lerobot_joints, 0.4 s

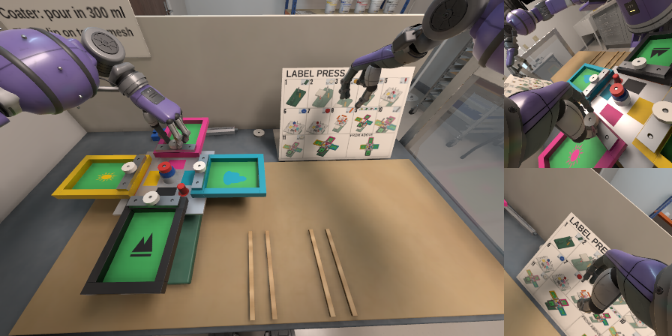R joints 142 59 -109 86 93 -55 14, 618 -304 228, 0 0 -100, 97 25 0, 39, tips 15 20 124, 24 73 125, 6 74 125, -10 40 66. L joints 119 42 -90 65 127 -89 -89, 547 200 154, -1 0 -100, 37 93 -1, 24, tips 16 -28 124, 24 -70 126, 4 -65 125, -10 -41 56. Torso joints 388. Base. Head -3 50. Camera 177 -4 463, 65 -3 -76, -4 -100 0
{"right_j1.pos": 142.0, "right_j2.pos": 58.7, "right_j3.pos": -108.9, "right_j4.pos": 86.3, "right_j5.pos": 93.3, "right_j6.pos": -55.0, "right_j7.pos": 13.7, "right_grip.pos": 41, "right_thumb_x.pos": 14.9, "right_thumb_y.pos": 19.8, "right_thumb_z.pos": 124.1, "right_index_x.pos": 23.6, "right_index_y.pos": 73.4, "right_index_z.pos": 124.9, "right_middle_x.pos": 5.9, "right_middle_y.pos": 74.1, "right_middle_z.pos": 125.3, "right_ring_x.pos": -9.7, "right_ring_y.pos": 40.3, "right_ring_z.pos": 65.8, "left_j1.pos": 119.4, "left_j2.pos": 42.0, "left_j3.pos": -89.9, "left_j4.pos": 65.4, "left_j5.pos": 127.3, "left_j6.pos": -89.2, "left_j7.pos": -88.6, "left_grip.pos": 25, "left_thumb_x.pos": 16.0, "left_thumb_y.pos": -28.5, "left_thumb_z.pos": 123.8, "left_index_x.pos": 24.5, "left_index_y.pos": -69.7, "left_index_z.pos": 126.2, "left_middle_x.pos": 4.3, "left_middle_y.pos": -65.2, "left_middle_z.pos": 124.8, "left_ring_x.pos": -9.9, "left_ring_y.pos": -41.4, "left_ring_z.pos": 56.0, "t1.pos": 387.6, "forward.pos": 0.0, "left.pos": 0.0, "turn_left.pos": 0.0, "pan.pos": -2.5, "tilt.pos": 49.7}

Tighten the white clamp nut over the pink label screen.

{"right_j1.pos": 142.0, "right_j2.pos": 58.7, "right_j3.pos": -108.9, "right_j4.pos": 86.3, "right_j5.pos": 93.3, "right_j6.pos": -55.0, "right_j7.pos": 13.6, "right_grip.pos": 41, "right_thumb_x.pos": 15.1, "right_thumb_y.pos": 19.3, "right_thumb_z.pos": 124.1, "right_index_x.pos": 23.6, "right_index_y.pos": 73.5, "right_index_z.pos": 124.9, "right_middle_x.pos": 5.9, "right_middle_y.pos": 74.2, "right_middle_z.pos": 125.3, "right_ring_x.pos": -9.7, "right_ring_y.pos": 40.3, "right_ring_z.pos": 65.9, "left_j1.pos": 121.1, "left_j2.pos": 54.0, "left_j3.pos": -92.5, "left_j4.pos": 84.4, "left_j5.pos": 121.3, "left_j6.pos": -66.4, "left_j7.pos": -56.3, "left_grip.pos": 31, "left_thumb_x.pos": 16.0, "left_thumb_y.pos": -26.5, "left_thumb_z.pos": 123.8, "left_index_x.pos": 24.5, "left_index_y.pos": -72.8, "left_index_z.pos": 126.2, "left_middle_x.pos": 4.2, "left_middle_y.pos": -68.4, "left_middle_z.pos": 123.9, "left_ring_x.pos": -9.8, "left_ring_y.pos": -41.3, "left_ring_z.pos": 56.4, "t1.pos": 387.5, "forward.pos": 0.0, "left.pos": -0.2, "turn_left.pos": 0.0, "pan.pos": -2.6, "tilt.pos": 49.7}
